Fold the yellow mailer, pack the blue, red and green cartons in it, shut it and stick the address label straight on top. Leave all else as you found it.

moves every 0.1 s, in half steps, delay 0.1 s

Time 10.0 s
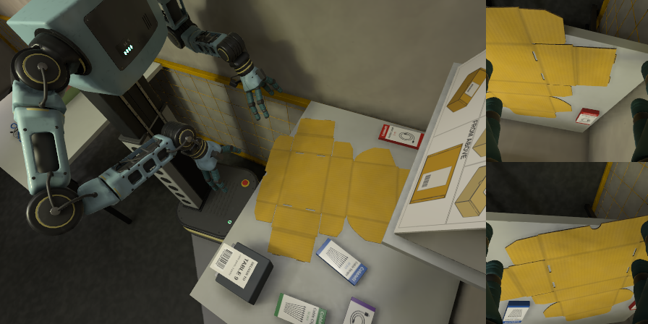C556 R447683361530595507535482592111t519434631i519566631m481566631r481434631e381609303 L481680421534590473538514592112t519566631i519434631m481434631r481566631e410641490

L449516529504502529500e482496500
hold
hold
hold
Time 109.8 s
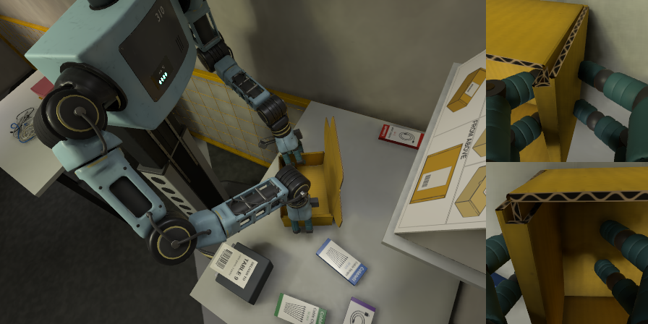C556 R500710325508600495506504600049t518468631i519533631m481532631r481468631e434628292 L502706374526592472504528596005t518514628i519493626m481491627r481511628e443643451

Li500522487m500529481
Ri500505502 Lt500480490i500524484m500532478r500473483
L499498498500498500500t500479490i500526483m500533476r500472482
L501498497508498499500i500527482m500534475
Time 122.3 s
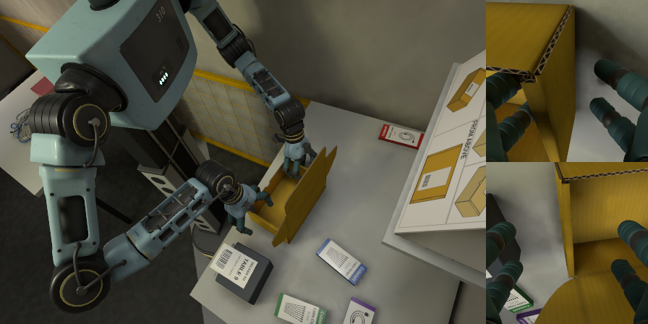C556 R467684320520598499565487575079t518452631i519548631m481547631r481452631e400616272 L504704364508594467563521574048t519532632i519469631m481468631r481532632e462641448

R461500380502504521500 L511388513502500499500e514494514
R464500370501504523500 L538408537507500502500e527490515
R473498367501504523500 L565438560512498502500
R502498370501504519500 L585468580515496505500
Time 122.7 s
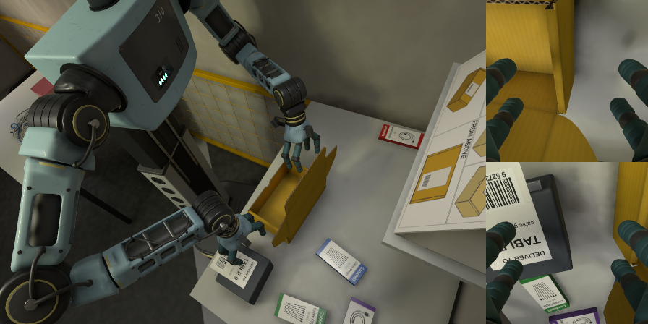C556 R460684299508600500568495573079t518452631i519548631m481547631r481452631e397601264 L507687368508595469563520575080t519548631i519453631m481453631r481547631e464640451

R533498375499504513500 L591482584515496505500
R569496391498502507500 L582490577512496504500
R591498408 L565492560510496503500
R612500436 L539494538
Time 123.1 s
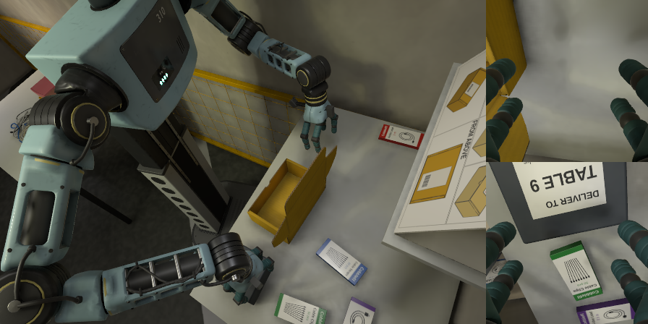C556 R467684278500600500569500572079t518452631i519548631m481547631r481452631e398596262 L523684381506597476561515578080t519548631i519452631m481453631r481547631e472636455

R622504467
R627506510
R622508549
R616508577
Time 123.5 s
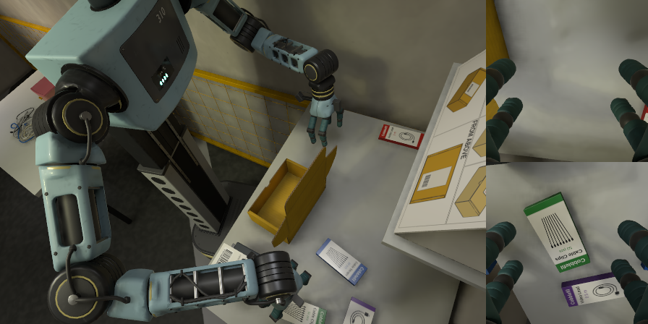C556 R488685273500600501569499572079t518452631i519548631m481547631r481452631e411609267 L526683384506597478560514579080t519548631i519452631m481453631r481547631e474635456

R613508591
R610512594
R606520589
R594548568
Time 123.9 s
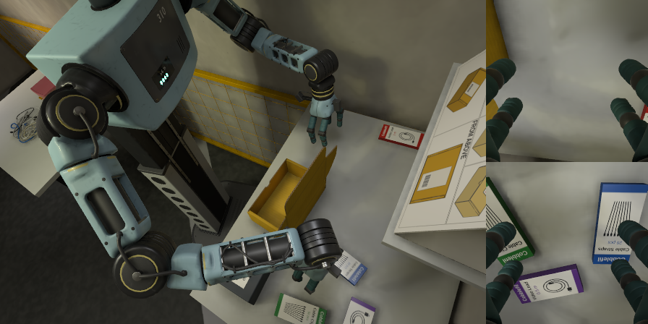C556 R507687287499600501569500572079t518452631i519548631m481547631r481452631e430618277 L526683385506597478560514579080t519548631i519452631m481453631r481547631e474635456

R580576544
R554592517
R534588504
R514560499
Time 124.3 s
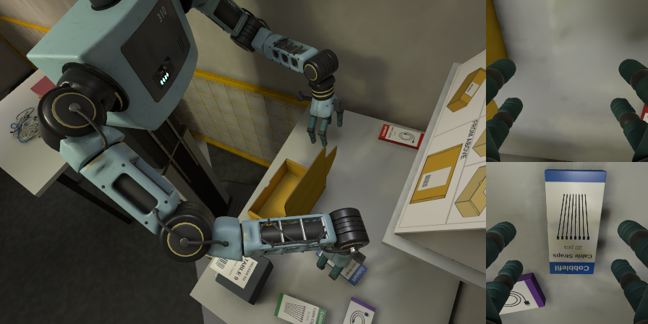C556 R521700293499600501569500572079t518452631i519548631m481547631r481452631e447620291 L526683385506597478560514579080t519548631i519452631m481453631r481547631e474635456

hold
hold
hold
hold
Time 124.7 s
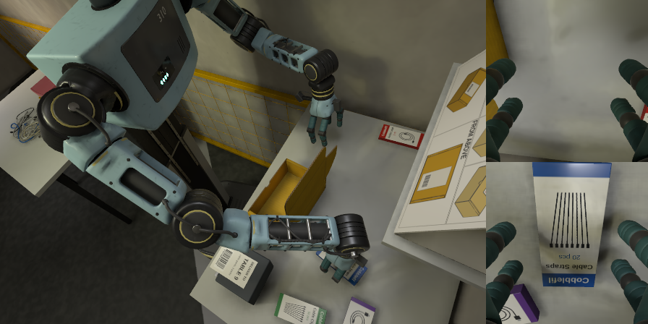C556 R522705293500600500569500572079t518452631i519548631m481547631r481452631e451620297 L526683385506597478560514579080t519548631i519452631m481453631r481547631e474635456

hold
hold
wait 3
R494510502500504500500
R494524502500506500500
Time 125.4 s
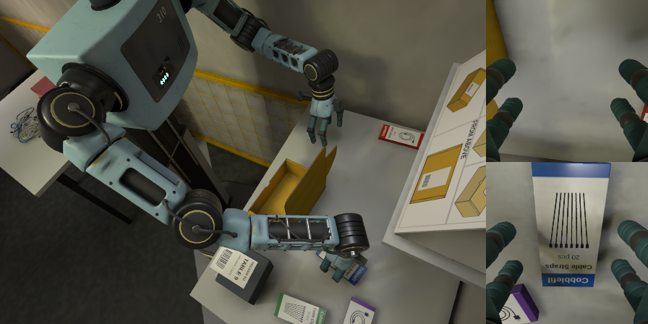C556 R522705293500600500569500572079t518452631i519548631m481547631r481452631e451620297 L526683385506597478560514579080t519548631i519452631m481453631r481547631e474635456

R495530504
R496526501
R496516501
hold
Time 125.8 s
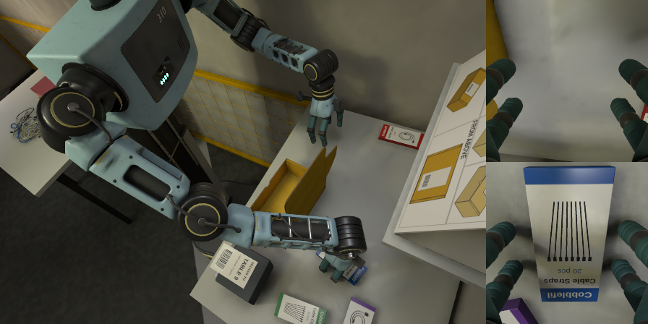C556 R522710293500600500571500570079t518452631i519548631m481547631r481452631e453620300 L526683385506597478560514579080t519548631i519452631m481453631r481547631e474635456

R496500501500500500500
Rt500505500i500495500m500495500r500506500
Rt500511500i500489500m500489500r500512500
Rt500511500i500489500m500489500r500512500
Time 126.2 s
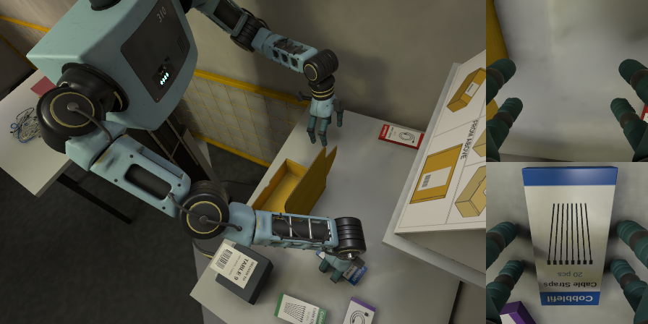C556 R522711294500600500571500570074t518455631i519546631m481546631r481455631e454620301 L526683385506597478560514579080t519548631i519452631m481453631r481547631e474635456

Rt500511500i500489500m500489500r500512500
Rt500502500i500497500m500497500r500503500
Rt500505499i500492499m500492499r500508499
Rt500508499i500487498m500487498r500513498
Rt500509499i500486498m500486498r500514498
hold
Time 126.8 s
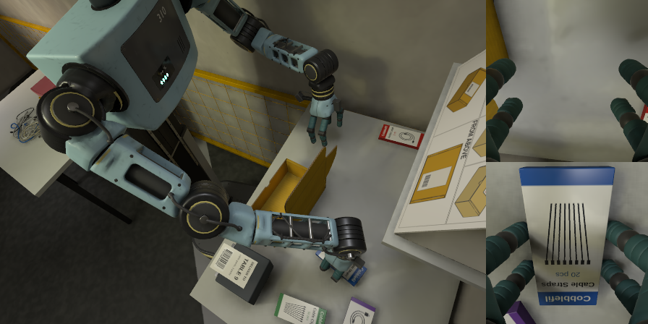C556 R522711294500600500571500570053t518466631i519535631m481535631r481466631e454620301 L526683385506597478560514579080t519548631i519452631m481453631r481547631e474635456

R498490501
R498482501
R496470501
R496466501
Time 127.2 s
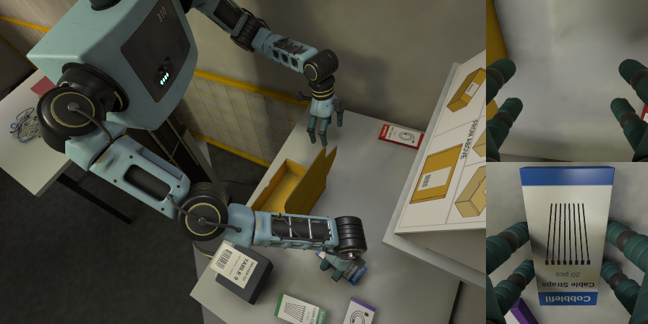C556 R522709294500600500571500570052t518466631i519535631m481535631r481466631e453620301 L526683385506597478560514579080t519548631i519452631m481453631r481547631e474635456

R496472500
hold
hold
hold
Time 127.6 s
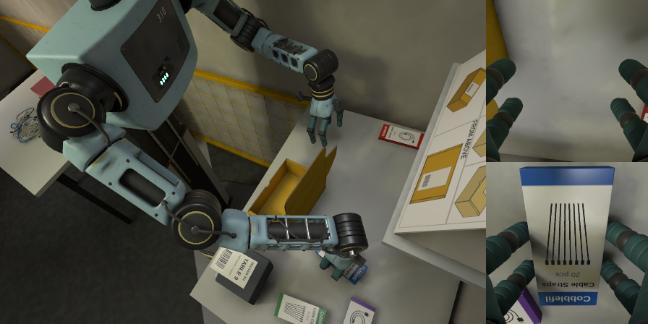C556 R522705293500600500571500570052t518466631i519535631m481535631r481466631e451621297 L526683385506597478560514579080t519548631i519452631m481453631r481547631e474635456

R490460506
R480422508e462492446
R457396500
R436400484
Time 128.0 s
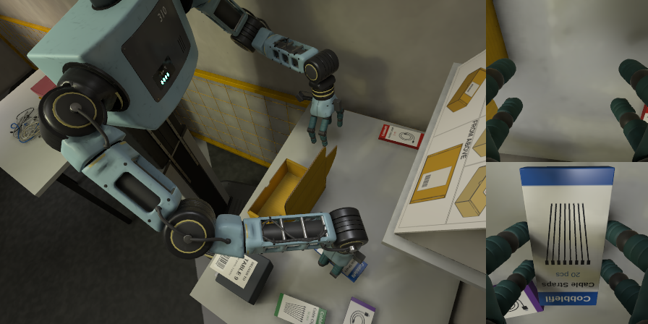C556 R520698294500600500571500570052t518466631i519535631m481535631r481466631e447621293 L526683385506597478560514579080t519548631i519452631m481453631r481547631e474635456

R416428460
R404456437
R398476420
R394484417
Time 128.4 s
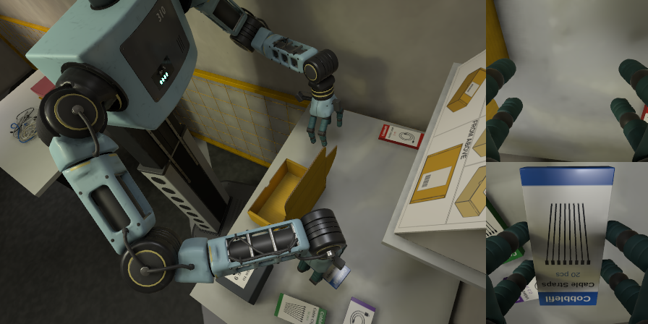C556 R506686287501600500571500570052t518466631i519535631m481535631r481466631e433618279 L526683385506597478560514579080t519548631i519452631m481453631r481547631e474634456

R392488418
R389488426501498502500
R383488454501484502500
R377490488501464502500 L499500503
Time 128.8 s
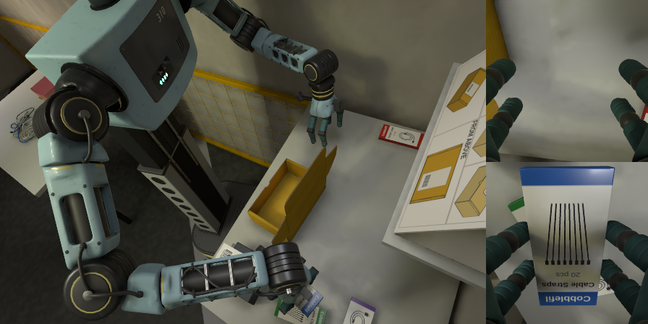C556 R488684273501600500571500571052t518466631i519535631m481535631r481466631e415612269 L526683384506597478560514579080t519548631i519452631m481453631r481547631e474634456

R379494531501446502500
R384496561501436502500
R396498586501430502500
R413500601501428502500
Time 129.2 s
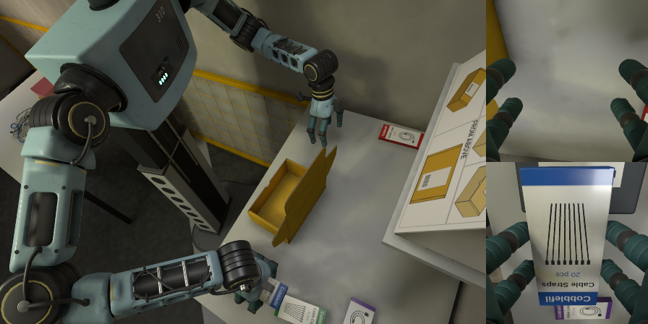C556 R467683278500600500545500589052t518466631i519535631m481535631r481466631e400599263 L526683384506597478560514579080t519548631i519452631m481453631r481547631e474634456

R447502616501426502500
R481504626503426501500
R518504628503428501500
R547502624502428499500
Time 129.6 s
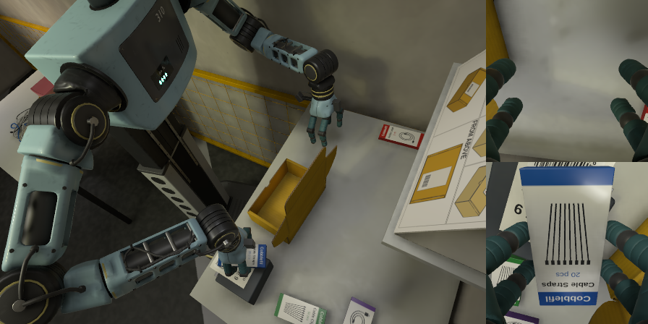C556 R459684297500600500503500600052t518466631i519535631m481535631r481466631e397597263 L526683385506597478560514579080t519548631i519452631m481453631r481547631e474634456

R565500616500430500500
R578500611500432500500
R585498606500432500500
R586498604502432499500
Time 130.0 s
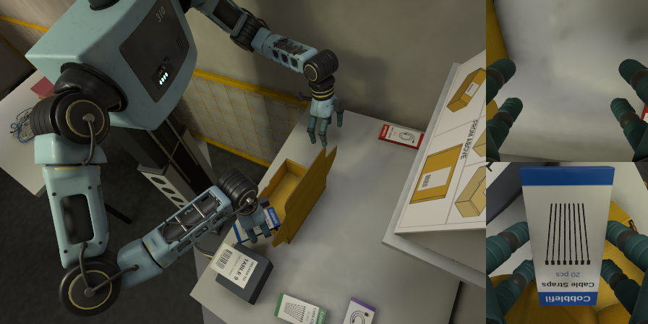C556 R470684317499600500462500592052t518466631i519535631m481535631r481466631e408614271 L526683385506597478560514579080t519548631i519452631m481453631r481547631e474634456

R586498604501432497500
R582506599501434497500
R566538579499448498500
R545574553499464498500
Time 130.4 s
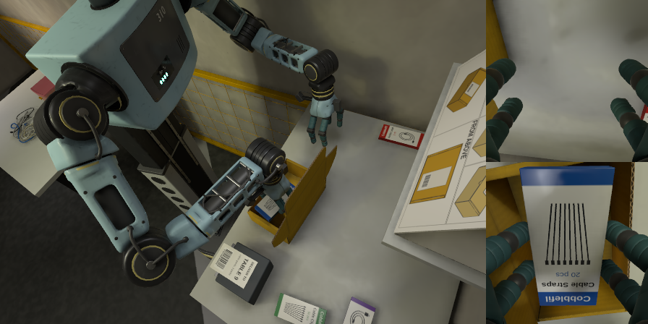C556 R485685335499600500428499569052t518466631i519535631m481535631r481466631e427624282 L526683385506597478560514579080t519548631i519452631m481453631r481547631e474634456

R522606528
R506614510
R497600499
R497574497t500505499i500491499m500491499r500509499
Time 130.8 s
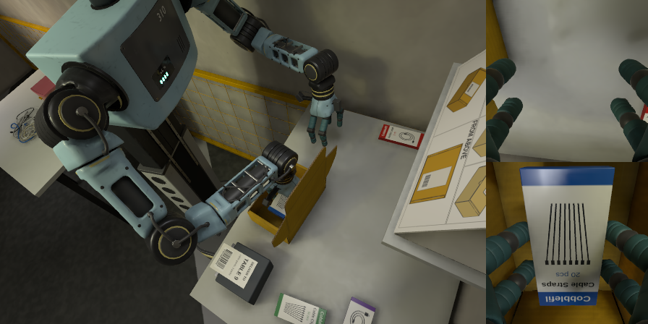C556 R490702340499600500420499560052t518466631i519535631m481535631r481466631e434628292 L526683385506597478560514579080t519548631i519452631m481453631r481547631e474634456

R497542497t500502500i500497500m500497500r500503500
Rt500499500i500501500m500501500r500499500
Rt500497500i500503500m500503500r500497500
Rt500495500i500505500m500505500r500495500
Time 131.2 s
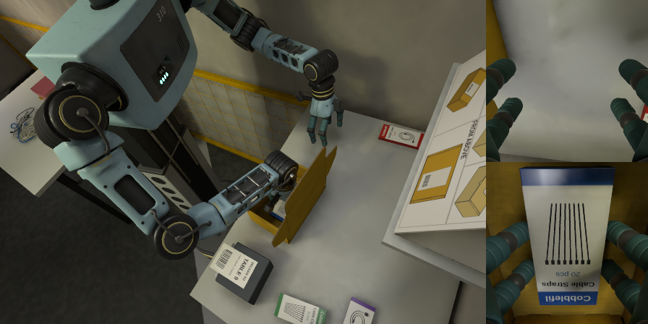C556 R490710340500600500421500561055t518465631i519536631m481536631r481465631e433630295 L526683385506597478560514579080t519548631i519452631m481453631r481547631e474634456

Rt500491500i500509500m500509500r500491500
R497500499t500493500i500506500m500506500r500493500
hold
hold
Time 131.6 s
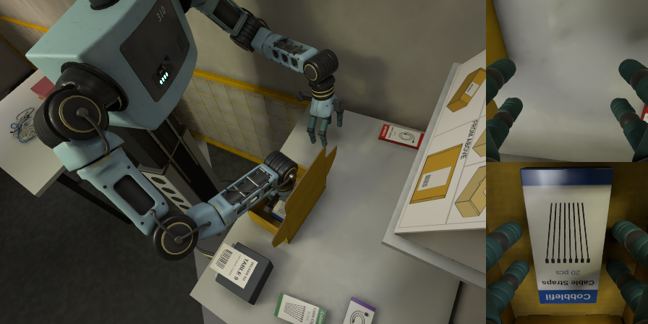C556 R490710340500600500421500561070t518457631i519543631m481543631r481457631e433630294 L526683385506597478560514579080t519548631i519452631m481453631r481547631e474634456

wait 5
R499468498t500496500i500505500m500505500r500495500
R499434498
R497398499i500504500r500496500
R491384495500502500500
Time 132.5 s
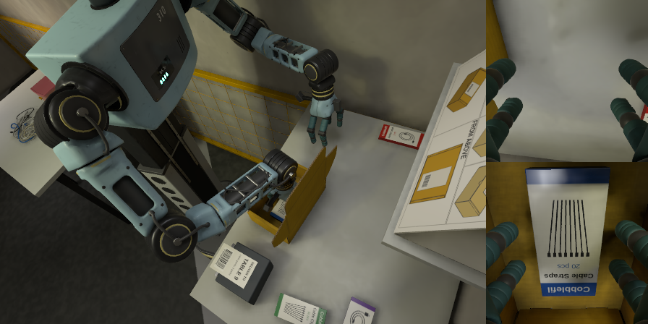C556 R490705339500600500421500561076t518453631i519546631m481546631r481454631e433629293 L526683385506597478560514579080t519548631i519452631m481453631r481547631e474634456

R473394474501518497500
R451418446502538493500
R427452424505558490500
R413476410504568488500
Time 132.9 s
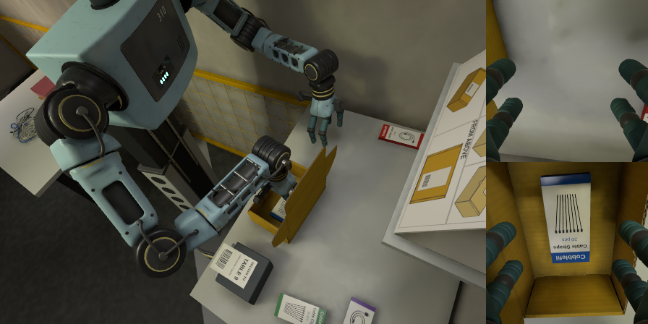C556 R487687336502600501427501568079t518452631i519548631m481548631r481452631e429625284 L526684385506597478560514579080t519548631i519452631m481453631r481547631e474634456

R406490404506572487500
R407496401504574488500
R413496399504574488500
R420496396504574488500
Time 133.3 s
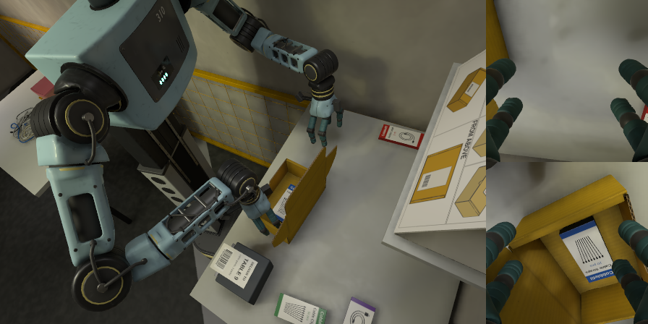C556 R472684319511599501461504592079t518452631i519548631m481548631r481452631e408615271 L526683385506597478560514579080t519548631i519452631m481453631r481547631e474634456

R433496389503574486500
R449496382505574485500
R476496378503568486500
R505494377504558488500
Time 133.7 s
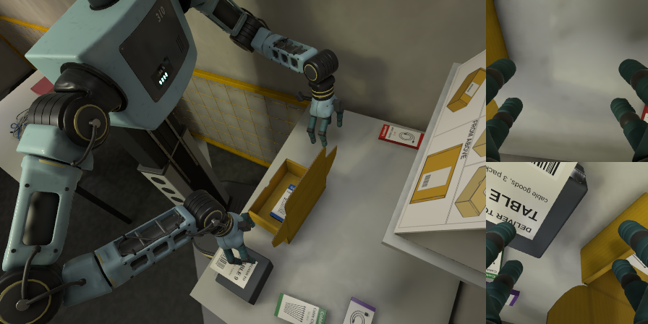C556 R460684300519598497506502600079t518452631i519548631m481548631r481452631e394595262 L526683385506597478560514579080t519548631i519452631m481453631r481547631e474634456

R544496388502538493500
R573498402
R595498413
R602500421
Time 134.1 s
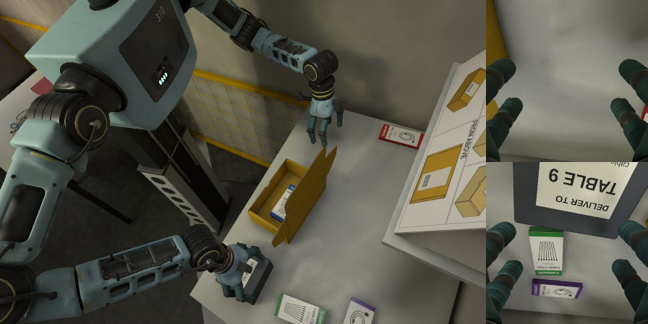C556 R465683280523597493532500595079t518452631i519548631m481548631r481452631e394587261 L526683385506597478560514579080t519548631i519452631m481453631r481547631e474634456

R607502428
R608512436
R600534448
R585556460
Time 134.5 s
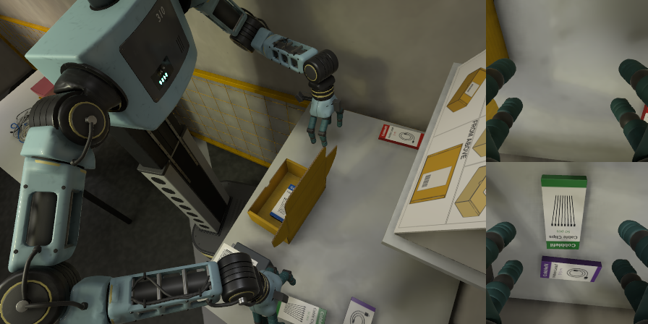C556 R483684266522597493532499595079t518452631i519548631m481548631r481452631e401600263 L526683384506597478560514579080t519548631i519452631m481453631r481547631e474634456

R556572478497500499500
R528574493
R505552502
hold
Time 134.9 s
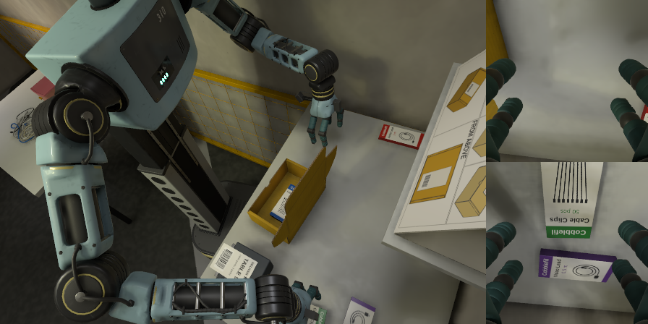C556 R495695260522597493533499595079t518452631i519548631m481548631r481452631e412612269 L526684385506597478560514579080t519548631i519452631m481453631r481547631e474634456

hold
hold
hold
hold
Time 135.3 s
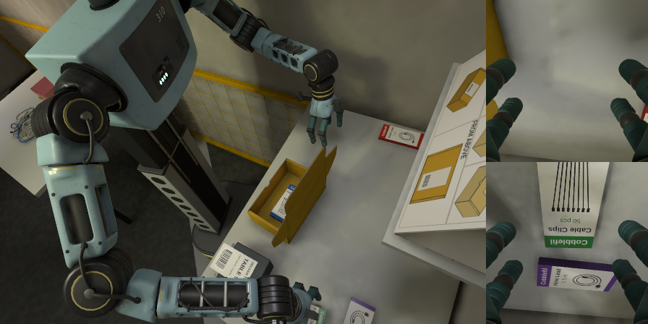C556 R495699260523597492532500595079t518452631i519548631m481548631r481452631e413614270 L526683385506597478560514579080t519548631i519452631m481453631r481547631e474634456

hold
R499498503
R500498504
hold
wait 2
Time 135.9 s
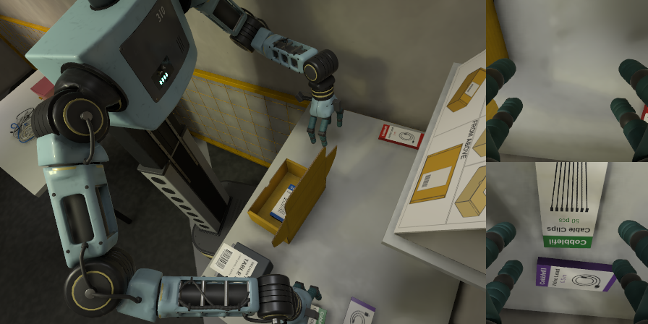C556 R495699260523597492532500595079t518452631i519548631m481548631r481452631e413614270 L526683385506597478560514579080t519548631i519452631m481453631r481547631e474634456

R499524503500504500500
R497548503500508500500
R498562505500508500500
R499556503
R499536503
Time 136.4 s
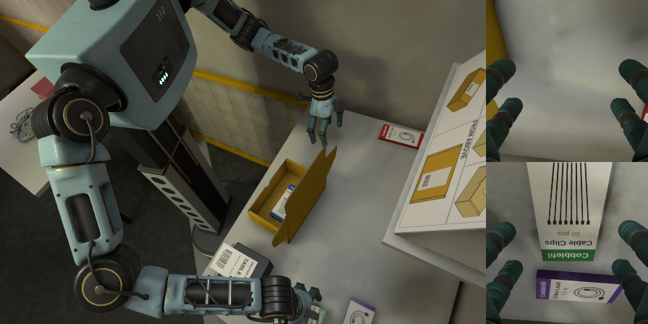C556 R495705261522597492535500594079t518452631i519548631m481548631r481452631e415617273 L526683385506597478560514579080t519548631i519452631m481453631r481547631e474634456

hold
hold
Rt500506500i500495500m500495500r500505500
Rt500512500i500489500m500489500r500511500
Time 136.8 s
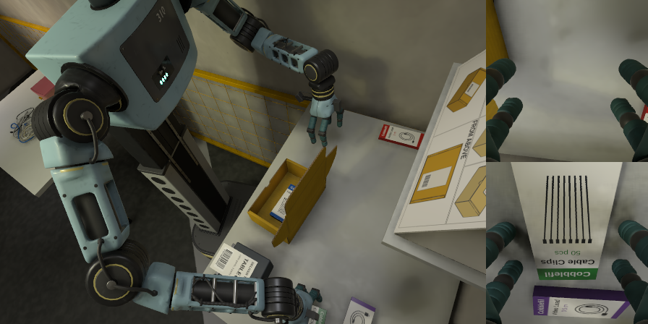C556 R495710261522597492536500593079t518452631i519548631m481548631r481452631e416619275 L526683385506597478560514579080t519548631i519452631m481453631r481547631e474634456

R498498501t500512500i500489500m500489500r500512500
Rt500511500i500489500m500489500r500511500
Rt500505500i500495500m500495500r500505500
Rt500504500i500495500m500495500r500505500
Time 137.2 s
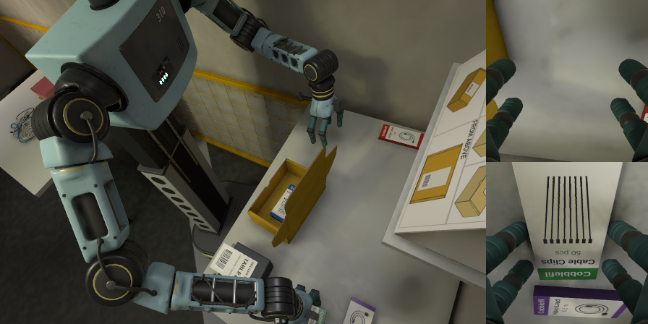C556 R495710261522597491536500593057t518465631i519538631m481538631r481463631e416619275 L526683385506597478560514579080t519548631i519452631m481453631r481547631e474634456

Rt500502500i500497500m500498500r500502500
Rt500505499i500492499m500492499r500507499
Rt500509499i500487498m500487498r500512498
Ri500485498m500486498r500513498
Rt500509499m500487498
R499492503
R498482501
R498464501
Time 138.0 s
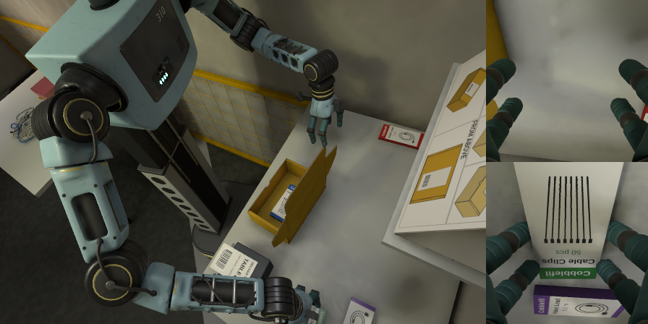C556 R495709261523597491536500593052t518467631i519535631m481533631r481469631e416619275 L526683385506597478560514579080t519548631i519452631m481453631r481547631e474634456

R498448501t500509498i500486498m500494499r500506499
R499428503i500487498m500495499r500505499
R499420503
R499440503
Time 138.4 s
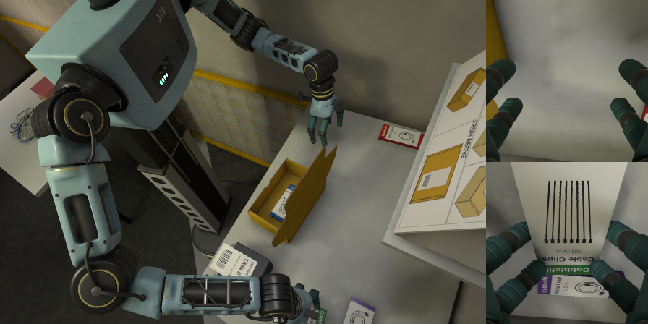C556 R495700261523597491536500593052t518467631i519535631m481528630r481474630e413616272 L526683385506597478560514579080t519548631i519452631m481453631r481547631e474634456

R499468503
R501490502
hold
hold
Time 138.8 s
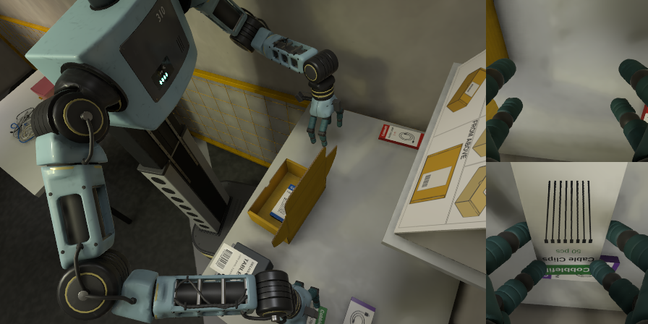C556 R495694261522597491536500593052t518467631i519535631m481528630r481474630e412612269 L526683385506597478560514579080t519548631i519452631m481453631r481547631e474634456

R488464507
R472434515
R441430530
R411452546500498500500
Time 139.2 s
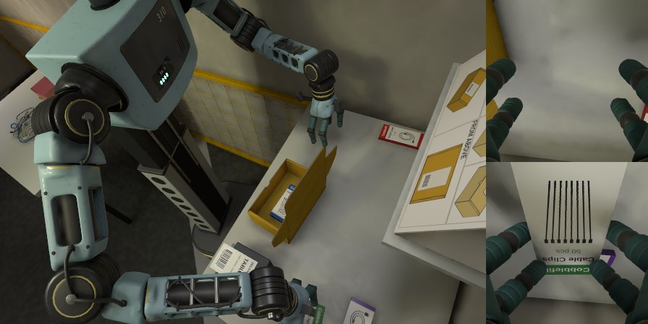C556 R493688262523597491536500593052t518467631i519536631m481528630r481474630e409610267 L526683384506597478560514579080t519548631i519452631m481453631r481547631e474634456

R393474562500484500500
R386488571501470502500
R389496578501458502500
R393498583503452501500
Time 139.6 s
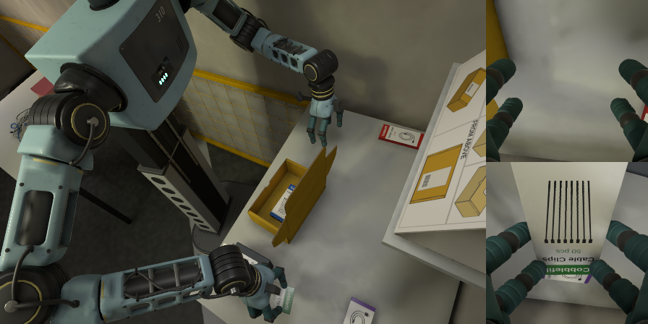C556 R475683272524597493526501596052t518467631i519536631m481528630r481474630e397596262 L526683385506597478560514579080t519548631i519452631m481453631r481547631e474634456

R406498593503448501500
R423500605503446501500
R458500618501446502500
R493498623501446502500
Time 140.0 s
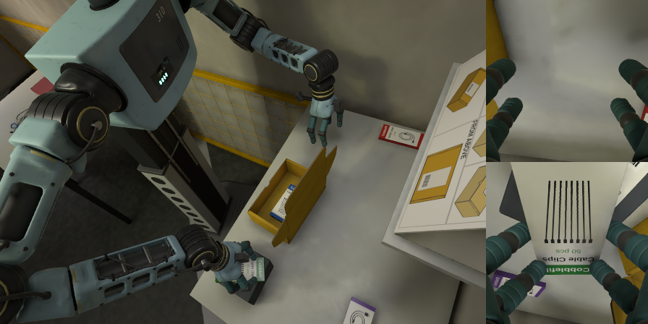C556 R460683288525597501496500600052t518467631i519535631m481528630r481474630e393583260 L526683385506597478560514579080t519548631i519452631m481453631r481547631e474634456

R526498625501448502500
R548498621500450500500e530612527
R564498614502450499500
R575498608502450499500
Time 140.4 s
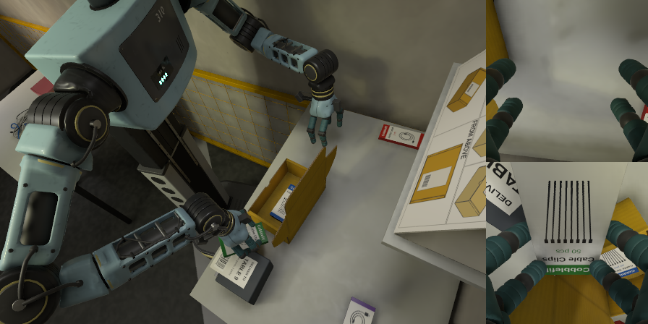C556 R465683309523597508466500594052t518467631i519535631m481528630r481474630e394597263 L526683385506597478560514579080t519548631i519452631m481453631r481547631e474634456

R580498604502452499500
R583498603500452500500
R585496600500452500500
R584500598499454498500
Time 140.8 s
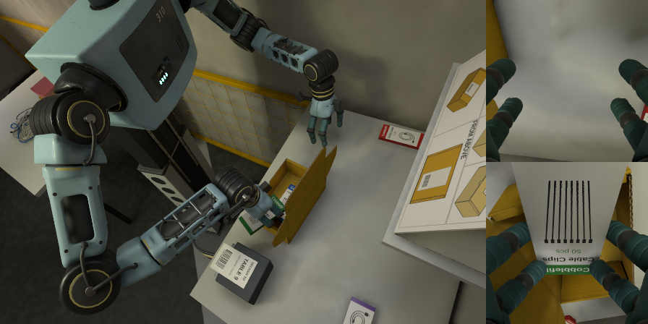C556 R479683327519597515440499580052t518467631i519535631m481528630r481474630e407615271 L526683385506597478560514579080t519548631i519452631m481453631r481547631e474634456

R573522587499458498500
R560552571499466498500
R537582544502478499500
R516600519
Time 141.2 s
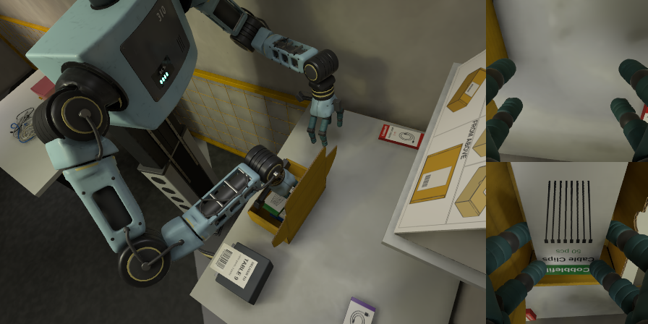C556 R492689342515597519422500562052t518467631i519535631m481528630r481474630e423625282 L526683385506597478560514579080t519548631i519452631m481453631r481547631e474634456

R501594504
R497572497499502498500t500506499i500490499m500496499r500504499
R494542496t500502500i500497500m500499500r500501500
R497518497t500499500i500501500m500501500r500499500
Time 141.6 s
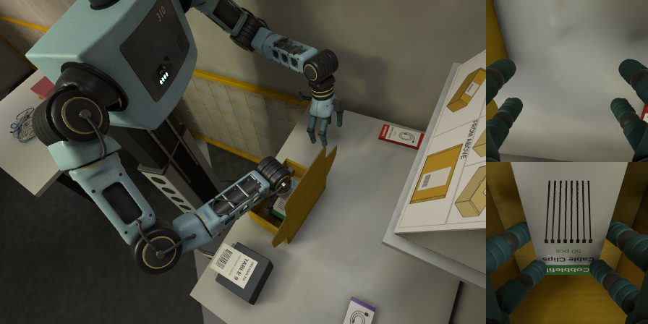C556 R493704343514597520420499560052t518467631i519536631m481528630r481474630e426629289 L526683385506597478560514579080t519548631i519452631m481453631r481547631e474634456

Rt500497500i500503500m500503500r500496500
Rt500495500i500505500m500506500r500494500
Rt500489500i500511500m500517501r500481501
Rt500492500i500508499m500520500r500479500
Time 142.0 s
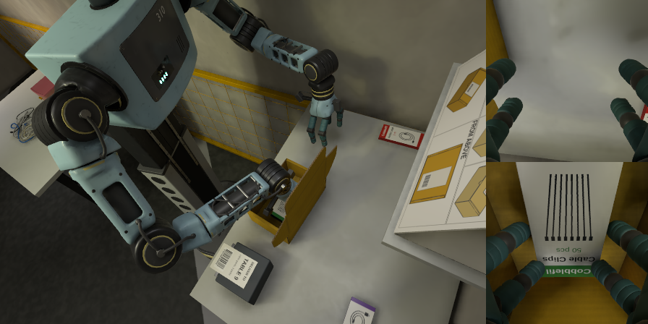C556 R493705343515597520421500561061t518463631i519540631m481530630r481471630e426630289 L526683385506597478560514579080t519548631i519452631m481453631r481547631e474634456

Rt500496500i500502499m500519499r500485500
Ri500499500m500506500r500496500
Ri500498500m500499500
Rm500496500
